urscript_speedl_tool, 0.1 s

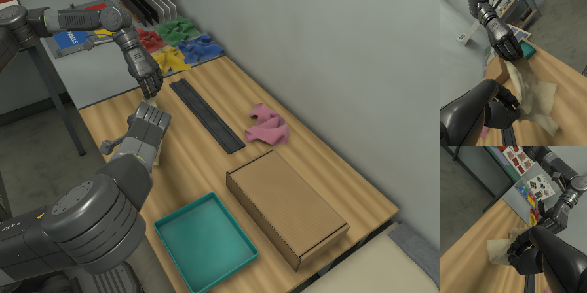R -194 676 600, 9 98 16, -54 -9 84, 0, tips 14 45 122, 22 57 125, 4 56 125, -13 51 122, -28 53 110. L -221 670 796, 14 99 1, -53 7 84, 0, tips 17 -43 123, 22 -58 126, 4 -56 125, -13 -51 122, -28 -53 109. Base. Camera 841, 0 76 65, 100 0 0

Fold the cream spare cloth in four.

speedl(in_tool([-0.069, -0.025, 0.083, -0.06, -0.10, 0.03]), a=5) # right
rq_move(255) # right
set_thumb([0.000, 0.000, 0.000]) # right
set_index([0.000, 0.000, 0.000]) # right
set_middle([0.000, 0.000, 0.000]) # right
set_ring([0.000, 0.000, 0.000]) # right
set_little([0.000, 0.000, 0.000]) # right
speedl(in_tool([-0.073, -0.024, 0.092, 0.00, -0.13, 0.02]), a=5) # left
rq_move(255) # left
set_thumb([0.000, 0.000, 0.000]) # left
set_index([0.000, 0.000, 0.000]) # left
set_middle([0.000, 0.000, 0.000]) # left
set_ring([0.000, 0.000, 0.000]) # left
set_little([0.000, 0.000, 0.000]) # left
set_base([0.000, 0.000, 0.00])
